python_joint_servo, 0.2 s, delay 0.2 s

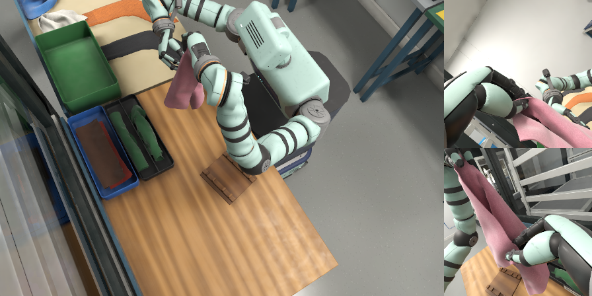R joints 99 73 -29 112 138 -60 84, 472 -48 1132, -42 83 -38, 89 46 2, 0, tips 13 33 105, 18 43 106, 4 42 106. L joints 125 39 -12 71 141 -102 19, 486 6 1271, 3 -62 -79, 7 79 -61, 0, tips 14 -38 103, 20 -44 105, 4 -42 104. Torso joints 73. Base. Camera 741 506 1938, -27 -31 -91, -87 49 8
right.servo_j([1.731, 1.280, -0.510, 1.953, 2.410, -1.047, 1.460])
right.gripper.move(0.000)
right.move_thumb(0.013, 0.033, 0.105)
right.move_index(0.018, 0.043, 0.106)
right.move_middle(0.004, 0.042, 0.106)
left.servo_j([2.181, 0.688, -0.210, 1.241, 2.464, -1.783, 0.336])
left.gripper.move(0.000)
left.move_thumb(0.014, -0.038, 0.103)
left.move_index(0.020, -0.044, 0.105)
left.move_middle(0.004, -0.042, 0.104)
torso.move(0.073)
base.move(0.000, 0.000, 0.000)

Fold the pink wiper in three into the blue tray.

right.servo_j([1.800, 1.334, -0.536, 1.933, 2.372, -1.152, 1.460])
right.move_thumb(0.016, 0.058, 0.094)
right.move_index(0.016, 0.027, 0.098)
right.move_middle(0.004, 0.033, 0.101)
left.servo_j([2.135, 0.743, -0.242, 1.376, 2.311, -1.687, 0.438])
left.move_thumb(0.015, -0.054, 0.096)
left.move_index(0.016, -0.032, 0.099)
left.move_middle(0.004, -0.038, 0.102)
